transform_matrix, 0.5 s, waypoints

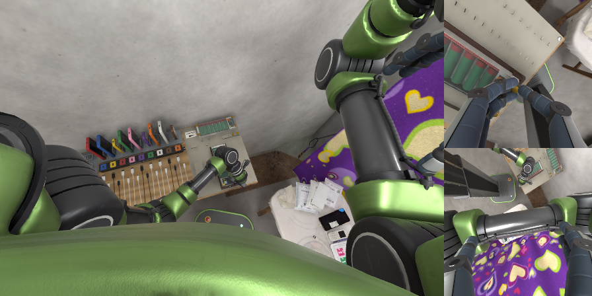R 271 -206 1622, 0 0 -100, 100 0 0, 126, tips 0 -75 146, 12 74 147, -12 74 147. L 327 -22 902, 0 -1 -100, -55 -84 1, 0, tips 0 9 144, 12 -9 146, -12 -7 146. Base. Head 10 66. Camera 93 11 1814, 40 7 -91, 17 -99 0
right matrix: 0.000 1.000 -0.002 0.271 1.000 0.000 -0.001 -0.206 -0.001 -0.002 -1.000 1.622; gripper: 0.126; thumb: 0.000 -0.075 0.146; index: 0.012 0.074 0.147; middle: -0.012 0.074 0.147
left matrix: 0.837 -0.548 0.000 0.327 -0.548 -0.837 -0.011 -0.022 0.006 0.010 -1.000 0.902; gripper: 0.000; thumb: 0.000 0.009 0.144; index: 0.012 -0.009 0.146; middle: -0.012 -0.007 0.146
base: 0.000 0.000 0.000
head: 0.170 1.149

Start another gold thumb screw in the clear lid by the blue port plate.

right matrix: 0.000 1.000 -0.003 0.271 1.000 0.000 -0.001 -0.207 -0.001 -0.003 -1.000 1.622
left matrix: 0.173 -0.985 -0.001 0.325 -0.985 -0.173 -0.005 -0.019 0.004 0.002 -1.000 0.900; thumb: 0.000 0.003 0.141; index: 0.012 -0.003 0.144; middle: -0.012 -0.002 0.144
head: 0.168 1.147
